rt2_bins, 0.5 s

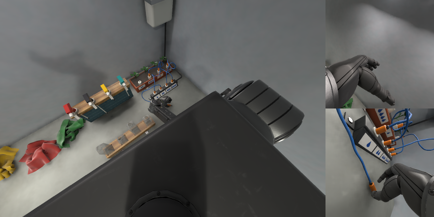R 390 -283 26, -31 -42 -85, 73 -68 7, 15, tips 13 20 105, 13 59 105, 5 36 62, -8 34 56, -18 33 50. L 434 282 710, 77 -56 -31, -60 -80 -3, 81, tips 13 10 103, 18 -89 104, 3 -89 105, -11 -90 102, -24 -88 86. Base. Head -34 66. Camera 102 -32 783, 34 -23 -91, -56 -83 0

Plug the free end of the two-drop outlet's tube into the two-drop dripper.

0 127 127 121 128 128 128 208 128 128 128 128 128 128 128 128 128 128 128 128 128 128 128 128 128 128 128 128 128 0 128 128 128 128 128 128 128 128 128 128 128 128 128 128 128 128 128 128 128 128
